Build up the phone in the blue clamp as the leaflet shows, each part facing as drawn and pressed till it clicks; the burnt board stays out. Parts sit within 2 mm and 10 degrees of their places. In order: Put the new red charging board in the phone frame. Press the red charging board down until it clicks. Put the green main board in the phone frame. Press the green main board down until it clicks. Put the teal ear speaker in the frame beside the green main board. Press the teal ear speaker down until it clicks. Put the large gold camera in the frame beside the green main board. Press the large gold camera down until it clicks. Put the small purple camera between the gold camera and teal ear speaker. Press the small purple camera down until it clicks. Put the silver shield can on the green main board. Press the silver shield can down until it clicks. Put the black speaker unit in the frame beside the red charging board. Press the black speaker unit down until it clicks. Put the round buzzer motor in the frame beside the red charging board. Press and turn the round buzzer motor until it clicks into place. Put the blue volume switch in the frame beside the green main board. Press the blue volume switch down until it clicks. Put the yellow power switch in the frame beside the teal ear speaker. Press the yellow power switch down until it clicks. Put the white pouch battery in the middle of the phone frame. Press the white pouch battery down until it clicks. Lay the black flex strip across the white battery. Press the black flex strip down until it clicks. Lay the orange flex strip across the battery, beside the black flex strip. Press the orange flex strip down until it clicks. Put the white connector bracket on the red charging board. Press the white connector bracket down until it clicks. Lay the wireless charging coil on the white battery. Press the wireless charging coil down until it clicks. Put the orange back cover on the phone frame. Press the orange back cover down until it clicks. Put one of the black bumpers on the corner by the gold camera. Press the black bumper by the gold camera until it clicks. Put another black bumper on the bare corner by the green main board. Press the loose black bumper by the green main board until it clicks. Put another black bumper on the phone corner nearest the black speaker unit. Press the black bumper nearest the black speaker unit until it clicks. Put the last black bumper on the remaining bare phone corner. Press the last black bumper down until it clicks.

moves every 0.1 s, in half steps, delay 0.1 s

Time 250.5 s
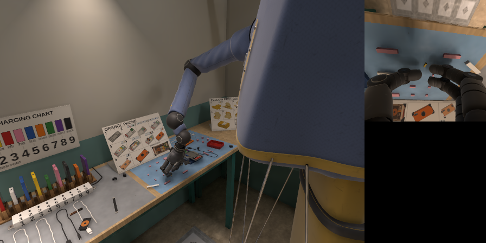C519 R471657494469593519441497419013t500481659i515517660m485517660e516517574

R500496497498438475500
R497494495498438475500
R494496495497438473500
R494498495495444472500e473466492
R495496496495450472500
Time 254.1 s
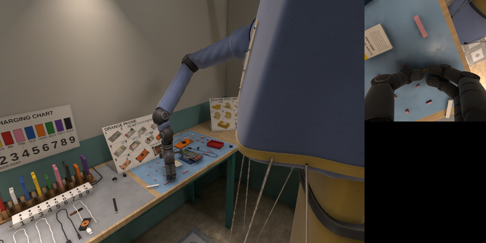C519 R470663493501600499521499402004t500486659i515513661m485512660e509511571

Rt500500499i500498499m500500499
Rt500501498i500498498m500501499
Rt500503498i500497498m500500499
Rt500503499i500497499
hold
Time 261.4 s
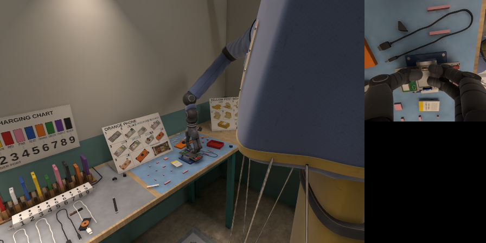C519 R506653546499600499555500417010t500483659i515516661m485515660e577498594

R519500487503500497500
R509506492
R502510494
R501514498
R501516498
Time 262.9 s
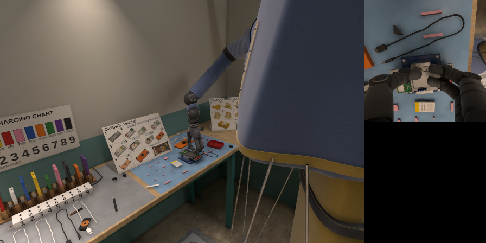C519 R508653545500600500555500417011t500482660i515516661m485515660e578498594

hold
Rt500501499
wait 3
R498490496t500492500i500508500m500508500
R495486493500498500500t500484501i500516500m500517500
R486484485500488500500t500484501i500515500e483496498
R477488475500476500500e467498498
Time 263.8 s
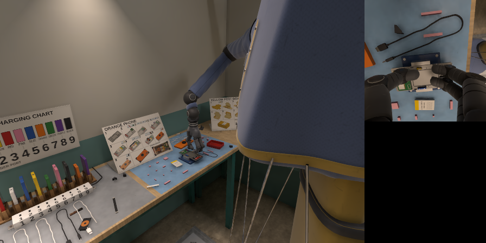C519 R507651544500600500558500419036t500470660i515528661m485528660e576497594

R470490468500462500500e457500497
R465494464500450500500e450502496
R464494463500440500500t500500499e444502494
R464494463500434500500e443500492
R465494464500430500500
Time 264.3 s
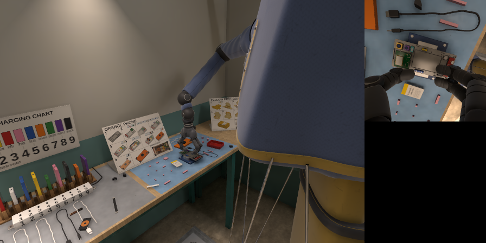C519 R498649535500600500589499454043t500466659i515532661m485532660e562497593

R465494464500432500500
R464494463502432501500e455512490
R464494463502432501500e461518490
R465496461500432500500e460518488
R465500461500432500500e449512485
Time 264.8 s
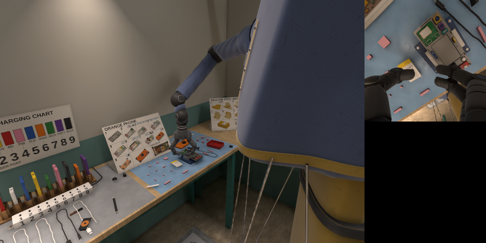C519 R488649526500600500599500514043t500466659i515532661m485532660e549500590

R465506464500436500500e447506485
R467512465500442500500
R477520475500454500500
R491524486500468500500
R500520494502484501500
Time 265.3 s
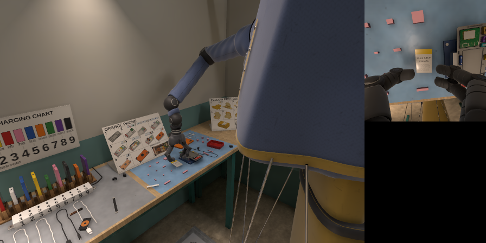C519 R481653519501600500582499558043t500466659i515532661m485532660e537502586

R500514497
R500506497499500502500
hold
R501498498500500500500
hold
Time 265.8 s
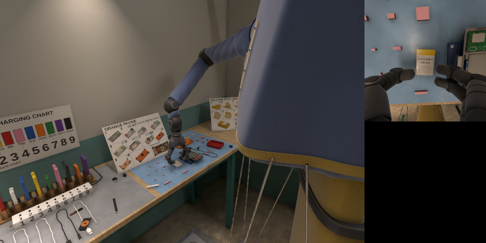C519 R481656519500600500580500560043t500466659i515532661m485532660e537504586

hold
hold
R503496497
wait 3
R500500497
R500504497502498501500
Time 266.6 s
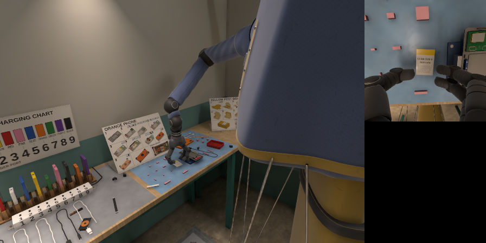C519 R481656519500600500580500560043t500466659i515532661m485532660e537504586

R501508496
R501510496502498501500
R500510497
R501508498
R501508498
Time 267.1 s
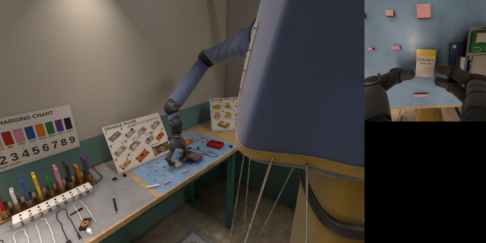C519 R481659519500600501579500561043t500466659i515532661m485532660e536506585

R503508497
R503508497
R501508498
hold
hold
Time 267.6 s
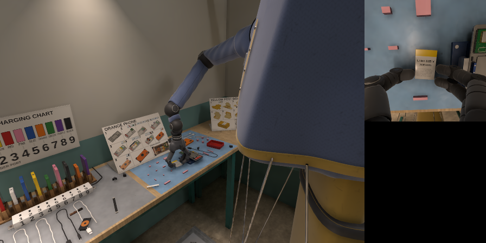C519 R481661519500600501579500561043t500466659i515532661m485532660e535507585

hold
Rt500506500i500495500m500495500
hold
Rt500501500i500499500m500499500
Rt500503498i500498498m500498498
hold
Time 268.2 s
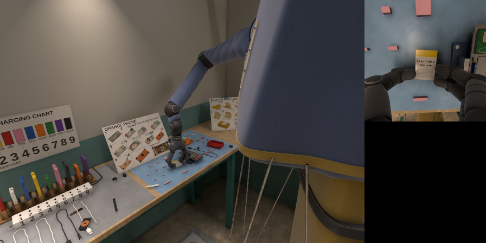C519 R481661519499600501579500561039t500468659i515530661m485530660e535507585

Rt500504499i500497499
Rm500498500
Rt500504499
Rt500504498
R501492498t500505498i500497499m500497500
R501474498500498500500
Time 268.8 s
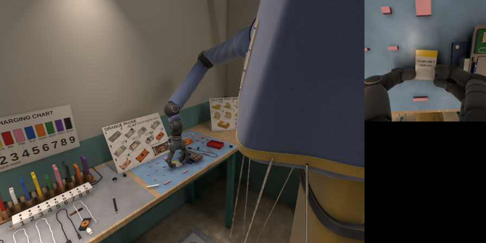C519 R481661519500600501579500561038t500469659i515529660m485529660e535507585

R510456504500496500500t500506498i500495499m500496499e519472512
R530444518500494500500e547460522
R553444536500492500500t500507497i500494498m500494498
R579462556500492500500
R592482565498492499500
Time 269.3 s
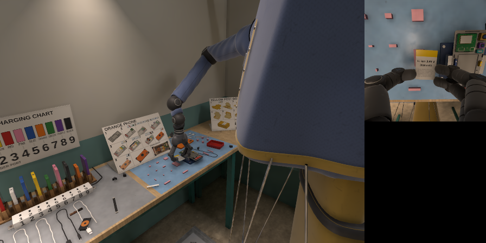C519 R489650525499600501576500565038t500469659i515529661m485530660e551499591

R588496561498492499500e628498521
R567502548501492498500e603508513
R542512528501494498500e553508504
R518516513
R506508502
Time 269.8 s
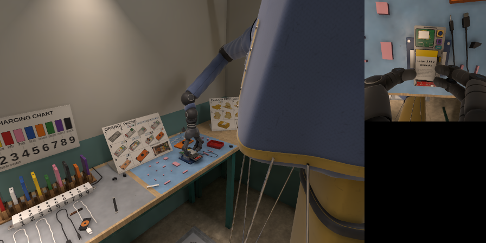C519 R506651537500600500572500569038t500469659i515529661m485530660e571499594

hold
R503496497
hold
hold
hold
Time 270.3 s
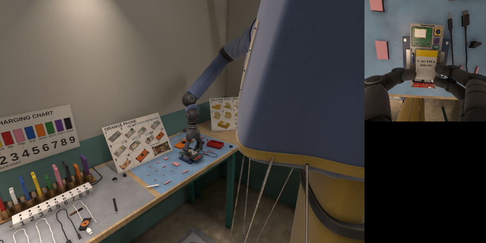C519 R506652538500600500572500569038t500469659i515529661m485530660e572499594

hold
hold
R498504496501500498500
R498508493503500497500
R498506493
R500500497501500498500
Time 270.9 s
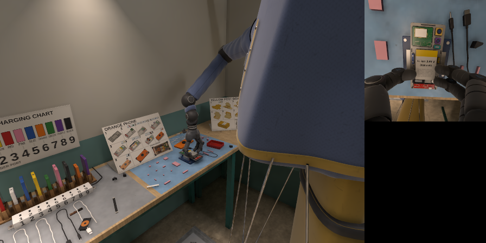C519 R506654537501600501572498569038t500469659i515529661m485530660e568500594

R501498498
hold
hold
R503498497
R503502497
R503502497
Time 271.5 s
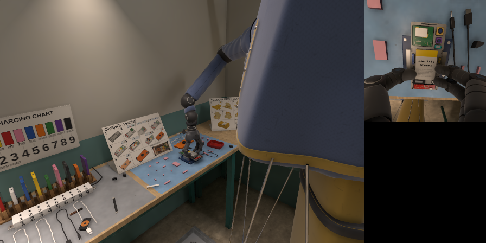C519 R506654537502600501572498569038t500469659i515529661m485530660e568500594

R503502497
hold
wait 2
Rt500504498i500497499m500497499
Rt500500499i500499500m500499500
Rt500498500i500502500m500502500
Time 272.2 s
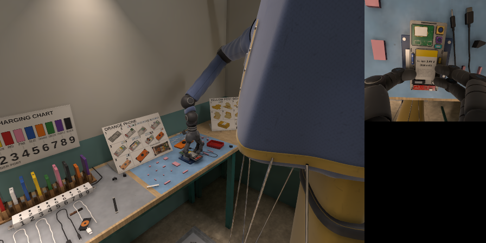C519 R506655537502600502572498569038t500469659i515529661m485530660e568501593

Rt500497500i500503500m500503500
hold
hold
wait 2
R500494497
R501488498
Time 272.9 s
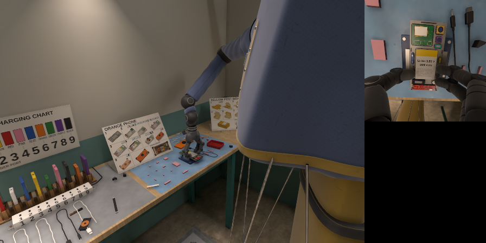C519 R506655537502600501572498569043t500467659i515532661m485532660e568501593

R503488508
R508490521
R512494532499500502500
R514496536
R513498530499500502500
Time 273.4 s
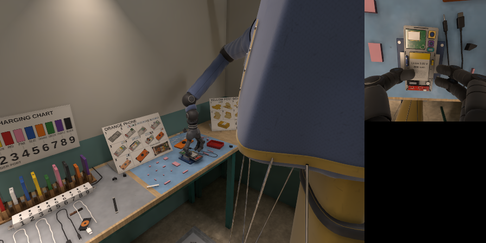C519 R508653543501600501572499569043t500466659i515532661m485532660e575499594

R508502518500500503500
R505506507
R502512501
R501514498
R501516498
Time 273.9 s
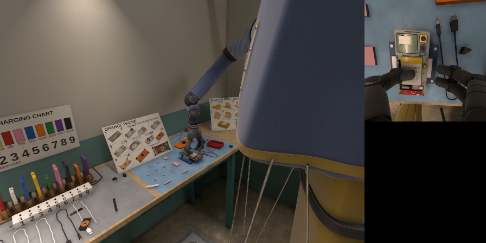C519 R509655546500600500572500570042t500468657i515532661m485532660e578499594

R503516500i500500499
Rt500498503
R504508501t500497505
R504500501
R504490501t500496506
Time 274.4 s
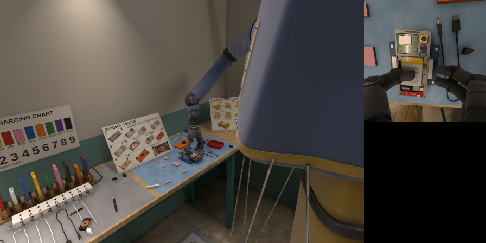C519 R509655546499600500572501570043t500467657i515532660m485532660e578499594

R504482498
R503480497
Rt500501500
Rt500502498
hold
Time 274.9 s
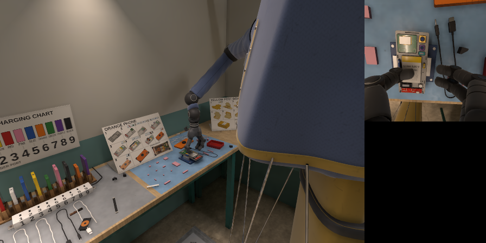C519 R509653546500600501572500569045t500465660i515532660m485532660e579498594

Rt500501498
R495492493t500506499i500492500m500491500
R488484484t500513499i500488500m500488499e486494501
R471480466t500512500i500488500m500487500e463496500
R451484446500502500500t500509500i500495500m500495500e435504496
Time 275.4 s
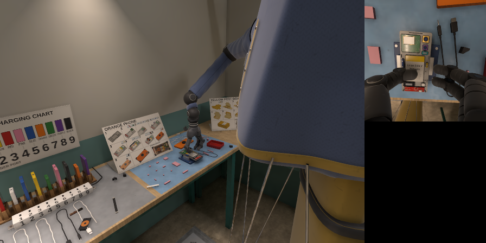C519 R506651543500600501572500569023t500477659i515522660m485522660e575497594

R436492428500504500500t500505500i500495500m500495500e406514489
R424494417500506500500t500495499i500499499m500499499
R416494408500508500500t500497499i500496499m500496499
R416494408500508500500t500498500i500500501m500499500
R419496408500508500500t500503500i500499500m500498500e380520464
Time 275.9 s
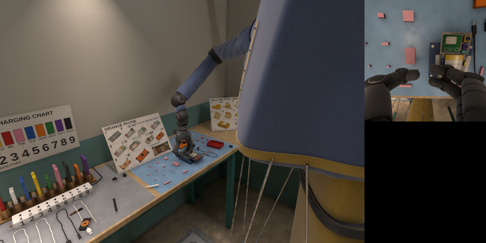C519 R486650522500600501576500565018t500477658i515518659m485517660e547503589

R417494406500508500500t500504501i500499501m500500501
R416494405500508500500t500502500i500498500m500499500
R416494405500508500500t500504499i500496499m500497499
R414494406500508500500t500501500i500499500m500499500e390514443
R418494409500510500500t500501500i500501500m500501500
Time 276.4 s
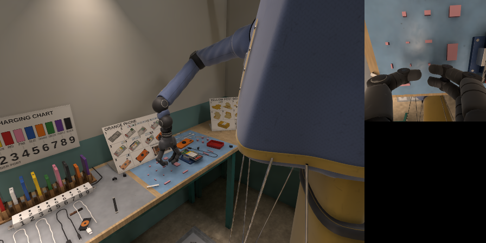C519 R465649499501600500580499559011t500482658i515515660m485515660e516507576

R413494405500510500500
R416494408500508500500
R416494408500508503500
R416494408500508503500e414514425
R419494408500508500500e415510421
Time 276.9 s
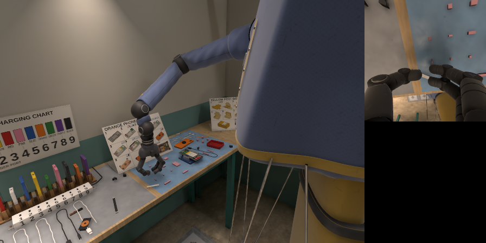C519 R442648475500600500585500553013t500482658i515517660m485517660e490512557

R417494406500508500500
R416494408502508501500
R418496409502508501500
R416496405500508503500
R417500406499508502500
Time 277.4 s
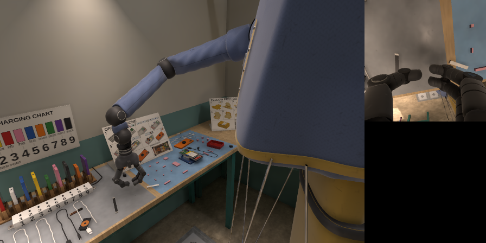C519 R420648451501600501589499546013t500482658i515517660m485517660e470515534

R428512418500506503500
R448534441500506503500e462526425
R469546465
R486542485
R500526497
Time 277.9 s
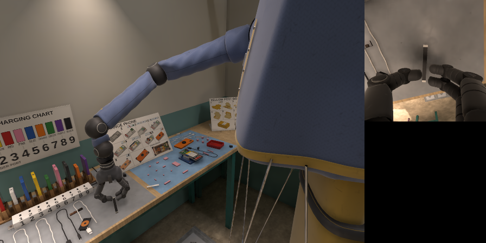C519 R407656437501600500591499542013t500482658i515517660m485517660e462521517

R503512500
hold
R501498498
hold
hold
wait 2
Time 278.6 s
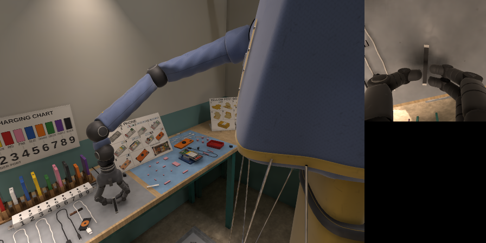C519 R407658438500600500591500543013t500482658i515517660m485517660e462522517

hold
R501500498
R501504498501498498500
R501508498501496498500
R501510498
R501510498
R501510498
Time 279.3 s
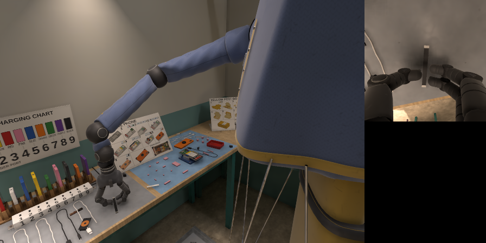C519 R407660438501600501590499544013t500482658i515517660m485517660e462523516

R501510498
R503510497
R503510497
R503508497
R501504498
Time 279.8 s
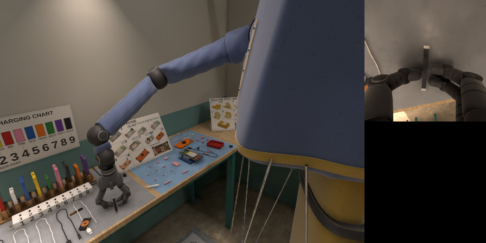C519 R407663438501600501590499544013t500482658i515517660m485517660e463525515

hold
hold
Rt500501500i500498500m500499500
Rt500505500i500495500m500495500
hold
Rt500504500i500495500m500495500
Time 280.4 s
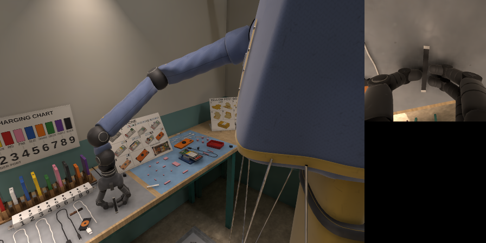C519 R407664438500600501590499544008t500484658i515514660m485515660e463525515

Rt500503500i500495500m500495500
Rt500499500i500499500m500499500
Rt500501499i500499499m500499499
hold
Rt500503499i500498499m500498499
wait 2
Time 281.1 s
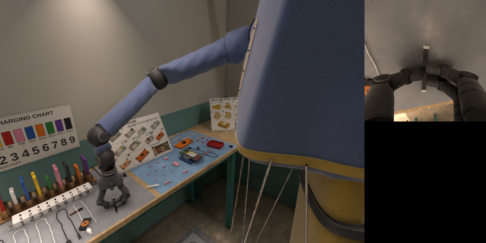C519 R407663438500600501590499544000t500488658i515510659m485510659e463525515

hold
R503480497
R504460501
R515440513500498500500
R532434531500496500500
R556448557500494500500
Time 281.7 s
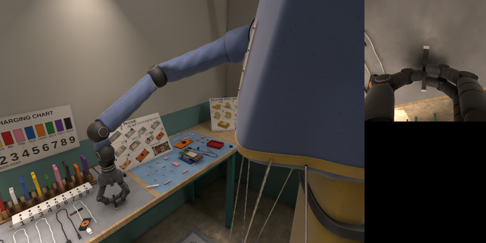C519 R409655440500600501589500545000t500488658i515510659m485510659e464519522

R579472577500494500500
R589490589500492500500
R590494592500492497500e566484592
R591496590500492497500e570480590
R588494588501492498500
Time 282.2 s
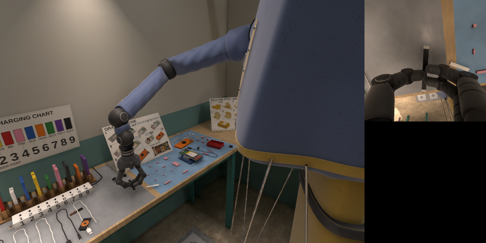C519 R430649461500600500586500551000t500488658i515510659m485510659e480513547

R592496589501490498500
R589494589498490499500
R591496590498492499500
R589496589501492498500e593482573
R588496588501492498500e595476570
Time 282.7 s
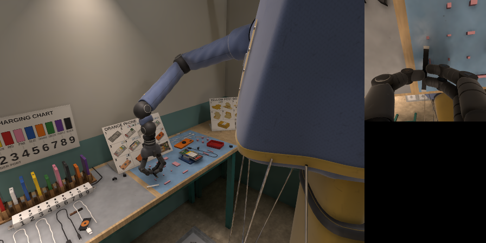C519 R453649485499600500582501557000t500488658i515510659m485510659e504509568

R587494589501490498500
R589494589500490500500
R591496590501492498500
R592496589501492498500
R589494589500492500500e625474549
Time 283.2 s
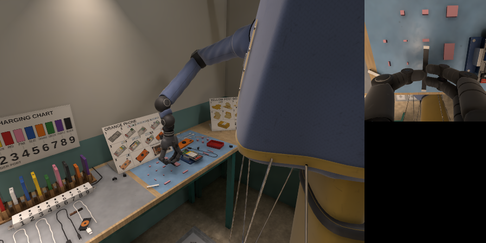C519 R476648509500600501577500564000t500488658i515510659m485510659e533504585

R589494589500492500500
R586496586500492500500
R577502576500494497500
R564508561501496498500
R539516537
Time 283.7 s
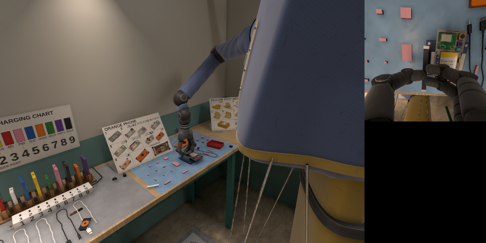C519 R497648531500600500572500569000t500488658i515510659m485510659e563499593

R520522517
R505514504
hold
hold
hold
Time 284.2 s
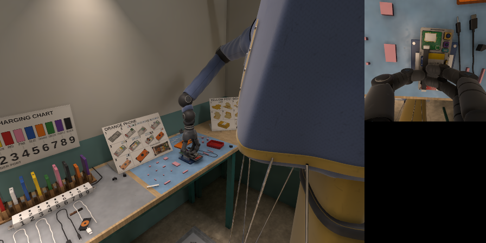C519 R501652535500600501572499569000t500488658i515510659m485510659e566500593

hold
hold
hold
R501504498498500499500
R503512500497500497500
